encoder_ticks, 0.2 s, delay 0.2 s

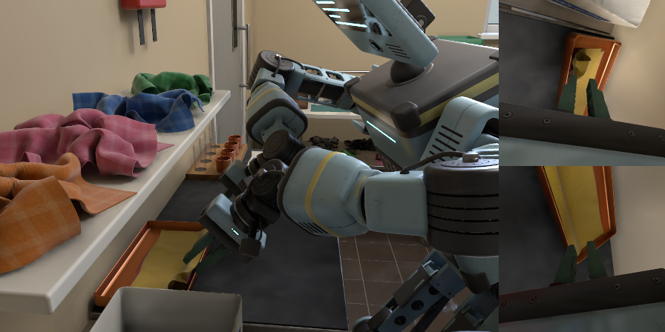R joints 136 -4 -110 96 -117 85 27, 539 58 68, 69 -15 -71, 69 -16 71, 17. L joints -43 124 64 121 51 -52 -21, 579 234 67, 69 -15 -71, 69 -15 71, 17. Torso joints 388. Base. Camera 549 936 498, -9 -94 -34, -100 10 -1
3594,2002,796,3142,720,3015,2360,17,1563,3455,2772,3424,2626,1459,1815,17,388,0,0,2048

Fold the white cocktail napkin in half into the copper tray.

3617,2012,854,3173,797,3050,2347,33,1636,3419,2764,3469,2747,1411,1752,33,388,0,0,2048
